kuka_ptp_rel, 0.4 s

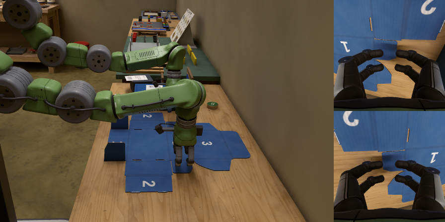R joints -1 30 37 34 148 126 49, 642 -140 53, 0 21 -98, 0 98 21, 24, tips 18 -20 130, 18 20 131, -18 19 131, -18 -20 131. L joints 7 31 37 32 147 127 40, 643 212 54, 0 -21 -98, 0 98 -21, 24, tips 18 20 131, 18 -20 130, -18 -20 130, -18 20 131. Torso joints 669. Base. Camera 516 -962 603, 8 90 -42, 100 -7 4

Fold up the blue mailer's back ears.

R: PTP_REL {A1 0.02, A2 1.78, A3 -7.70, A4 0.08, A5 4.95, A6 -8.82, A7 3.85}
L: PTP_REL {A1 -0.02, A2 1.60, A3 -8.01, A4 0.58, A5 5.12, A6 -8.99, A7 4.57}
L: GRIP(24.4)
